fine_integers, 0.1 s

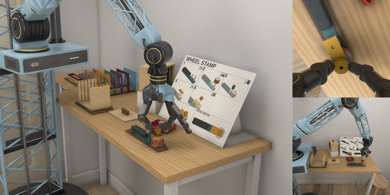R 761 100 75, 0 0 -100, 63 78 0, 23, tips 0 -24 175, 30 110 169, 0 22 177, -30 109 170. Base. Camera 1678 -856 609, -68 67 -30, 70 71 0
76063,9990,7485,-10466,-29571,-14,2279,0,-2399,17512,3034,10969,16908,0,2210,17730,-3034,10861,16963,0,0,0

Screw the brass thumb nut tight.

76145,10072,7567,-16735,-26534,-28,789,0,-1754,17327,3034,10669,17108,0,1265,17399,-3034,10361,17263,4,2,1
